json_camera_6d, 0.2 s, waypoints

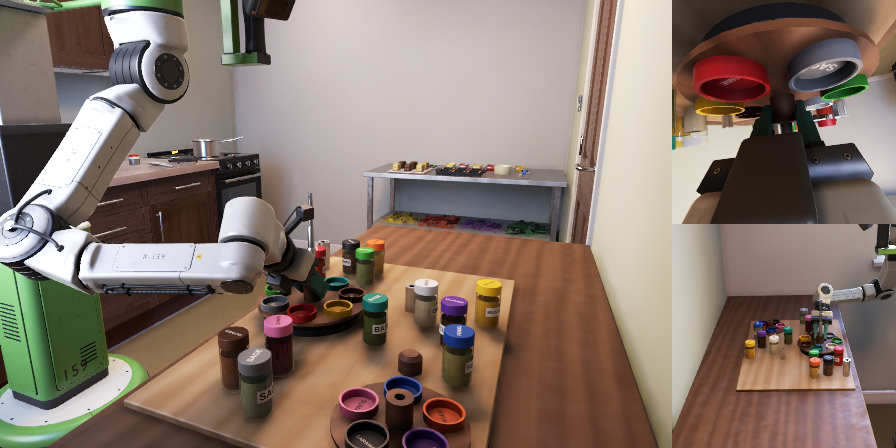R -45 118 848, 40 51 77, -85 -12 52, 33. Base. Camera 386, -1 -97 -24
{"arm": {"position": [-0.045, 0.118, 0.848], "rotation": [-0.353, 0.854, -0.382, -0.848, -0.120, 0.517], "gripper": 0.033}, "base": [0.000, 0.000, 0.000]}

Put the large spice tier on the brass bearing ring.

{"arm": {"position": [-0.045, 0.120, 0.849], "rotation": [-0.353, 0.854, -0.382, -0.848, -0.120, 0.516], "gripper": 0.048}, "base": [0.000, 0.000, 0.000]}
